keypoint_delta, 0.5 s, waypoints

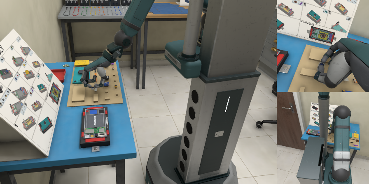R -174 501 828, -4 91 -41, -99 1 12, 3, tips 18 33 106, 19 58 108, 7 43 69. Base. Camera 542, 1 53 85, 100 -3 0

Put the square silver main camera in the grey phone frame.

R501500499494499501503499500t500501499i500497499m500500501 B436493634
